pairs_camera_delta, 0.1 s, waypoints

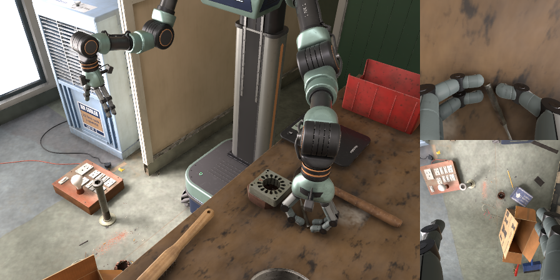R -405 -128 1379, 1 78 63, 74 41 -53, 126, tips 0 -75 146, 12 74 147, -12 74 147. L 226 201 882, 1 87 49, -92 -18 35, 15, tips 0 16 129, 12 -16 131, -12 -16 131. Camera 1562, -1 -78 -62

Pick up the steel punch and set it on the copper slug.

R: position x=+0 y=+0 z=+0 rotation rx=-0.1 ry=+0.0 rz=+0.0 | L: position x=+0 y=+0 z=+0 rotation rx=-0.6 ry=-0.6 rz=-0.1 grip=-9 thumb thumb_x=+0 thumb_y=-3 thumb_z=+0 index index_x=+0 index_y=+6 index_z=+0 middle middle_x=+0 middle_y=+6 middle_z=+0
